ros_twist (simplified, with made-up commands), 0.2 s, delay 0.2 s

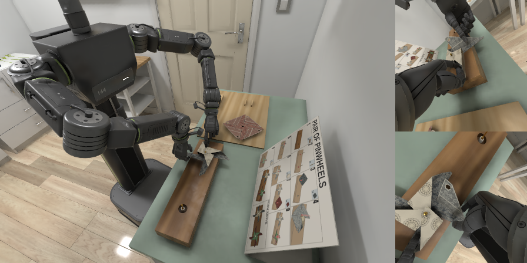R 436 28 830, -7 59 -80, 9 -80 -60, 10, tips 13 25 105, 13 57 106, 5 37 62, -8 34 55, -18 33 50. L 452 168 810, 2 -4 -100, -48 88 -5, 0, tips 27 -66 80, 24 -93 101, 5 -34 54, -8 -31 49, -18 -31 46. Base. Camera 782 -376 1438, -43 60 -67, 84 54 -6

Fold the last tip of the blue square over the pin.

right_twist: {linear: {x: -0.005, y: -0.045, z: 0.003}, angular: {x: 0.00, y: 0.00, z: 0.00}}
right_gripper: {position: 0.007}
right_thumb: {thumb_x: 0.000, thumb_y: 0.000, thumb_z: 0.000}
right_index: {index_x: 0.000, index_y: -0.005, index_z: -0.001}
right_middle: {middle_x: 0.000, middle_y: 0.000, middle_z: 0.000}
right_ring: {ring_x: 0.000, ring_y: 0.000, ring_z: 0.000}
right_little: {little_x: 0.000, little_y: 0.000, little_z: 0.000}
left_twist: {linear: {x: 0.000, y: 0.000, z: 0.000}, angular: {x: 0.00, y: 0.00, z: 0.00}}
left_gripper: {position: 0.000}
left_thumb: {thumb_x: 0.000, thumb_y: 0.000, thumb_z: 0.000}
left_index: {index_x: 0.000, index_y: 0.000, index_z: 0.000}
left_middle: {middle_x: 0.000, middle_y: 0.000, middle_z: 0.000}
left_ring: {ring_x: 0.000, ring_y: 0.000, ring_z: 0.000}
left_little: {little_x: 0.000, little_y: 0.000, little_z: 0.000}
cmd_vel: {linear: {x: 0.000, y: 0.000}, angular: {z: 0.00}}
